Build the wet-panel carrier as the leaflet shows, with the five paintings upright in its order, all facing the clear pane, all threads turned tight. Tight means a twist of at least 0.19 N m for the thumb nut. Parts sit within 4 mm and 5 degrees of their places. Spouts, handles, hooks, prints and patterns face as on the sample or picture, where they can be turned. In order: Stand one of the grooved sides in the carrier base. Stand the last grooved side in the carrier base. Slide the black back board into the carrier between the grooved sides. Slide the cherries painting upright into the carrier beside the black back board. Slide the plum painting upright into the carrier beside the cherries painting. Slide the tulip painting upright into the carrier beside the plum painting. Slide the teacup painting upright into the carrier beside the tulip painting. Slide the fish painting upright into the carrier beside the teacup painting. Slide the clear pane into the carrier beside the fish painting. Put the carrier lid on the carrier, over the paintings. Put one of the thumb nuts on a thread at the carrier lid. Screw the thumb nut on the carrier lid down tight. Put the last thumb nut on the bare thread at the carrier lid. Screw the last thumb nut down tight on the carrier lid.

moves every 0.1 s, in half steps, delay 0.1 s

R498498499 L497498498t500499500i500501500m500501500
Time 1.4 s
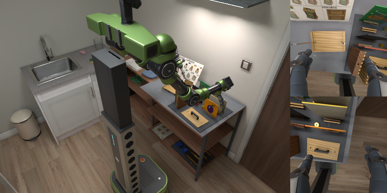C539 R628776565505600506573501432126t500425646i512574647m488574647e563716507 L570772664511599508562500421126t500575645i512426647m488426647e492709612

R499492490501502498500 L497488498t500491500i500509500m500509500
R500482479503504495500 L497470498t500488500i500512500m500512500
R505464459506508490500 L498454492501500498500t500489500i500511500m500511500
R507444438508514482500 L499444486505500496500t500489500i500511500m500511500
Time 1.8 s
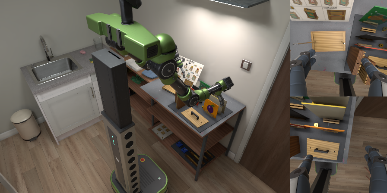C539 R629774563507600507572500431126t500425646i512574647m488574647e561718505 L570769664511599508562500421109t500564646i512438647m488438647e492709612

R511426415511518476500 L499456465509500489500t500489500i500511500m500511500
R511414398513522473500 L502480444515500481500t500489500i500511500m500511500
R513406390514524471500 L502508419519500474500t500489500i500511500m500511500
R514404389515524469500 L505524400525502468500t500489500i500511500m500511500
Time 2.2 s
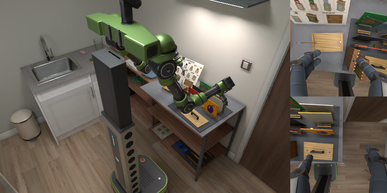C539 R631761549522597512563495423126t500425646i512574647m488574647e552725496 L571764657519597515562500421083t500551646i512450647m488450647e486717604

R516402390513524468500 L506534391529502464500t500489500i500511500m500511500
R516402390513524468500 L507538385530502462500t500489500i500511500m500511500
R516402390513526468500 L507540385531502460500t500489500i500512500m500512500
R516404390515526469500 L507540385530502459500t500499500i500501500m500501500
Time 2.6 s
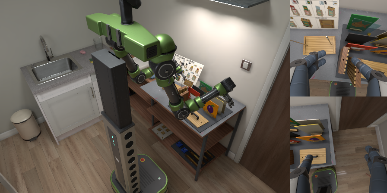C539 R635746531540590515551491415126t500425646i512574647m488574647e544728488 L573770639538588530561500421057t500537646i512464647m488464647e471728586

R515404391515526469500 L506540387530502459500t500489498i500509499m500509499
R515404391513524468500 L505538388529500461500t500495500i500505500m500505500
R515404391513524468500 L504544402526500466500t500489498i500509499m500509499
R515404391513524468500 L502554423520500472500t500479494i500517496m500517496
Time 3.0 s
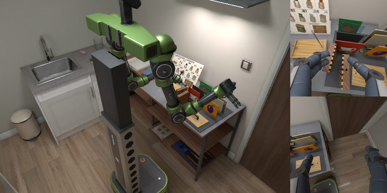C539 R637732515555582515539491408126t500425646i512574647m488574647e540730484 L575775624554574541560500420044t500531645i512470647m488470647e460732575

R515404391513524468500 L500558450515500481500t500501500i500500501m500500501
R515404391513526468500 L498560474t500507502i500496501m500496501
R515404391513526468500 L497546489
R516404392515526469500 Li500496500m500496500
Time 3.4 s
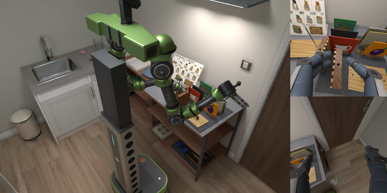C539 R641714496572568512523493403126t500425646i512574647m488574647e538730478 L575785616561564547561501420039t500529645i512472647m488472647e452733570

R515406396515524469500
R513412402514522471500
R509426418509520475500
R507444438506516481500
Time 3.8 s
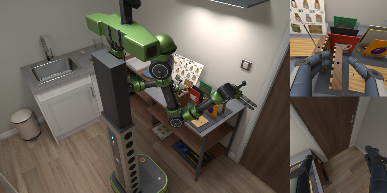C539 R643702481582556508511498401126t500425646i512574647m488574647e539730475 L575787615561564547561500420043t500530646i512471647m488471647e452733570

R504464461505510487500
hold
R498490492
hold
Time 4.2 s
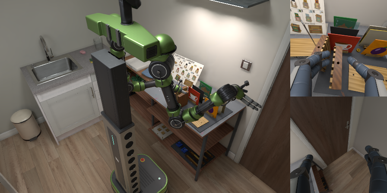C539 R645696474586550505505500400126t500425646i512574647m488574647e540730472 L575787615561564547561500420043t500530646i512470647m488470647e452733570

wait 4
R495498502
L496498500
hold
R495498502
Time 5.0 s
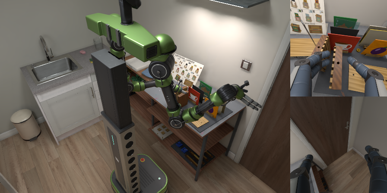C539 R644696474586550505505500400126t500425646i512574647m488574647e540730472 L575787615561564547561500420043t500530646i512470647m488470647e452733570

hold
hold
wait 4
L497514501
L496530500
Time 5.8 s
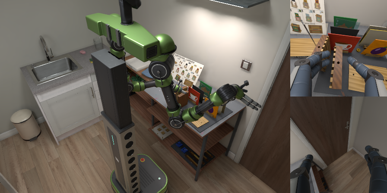C539 R644696474586550505505500400126t500425646i512574647m488574647e540730472 L575787615561564547561500420043t500530646i512470647m488470647e452733570

L496544500498500499500
L496550500
L497550501
L497544501
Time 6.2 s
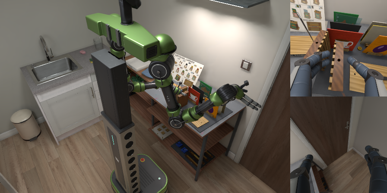C539 R644696474586550505505500400126t500425646i512574647m488574647e540730472 L575795615561564546561500420043t500530646i512470647m488470647e454733571

L498530499
hold
hold
hold
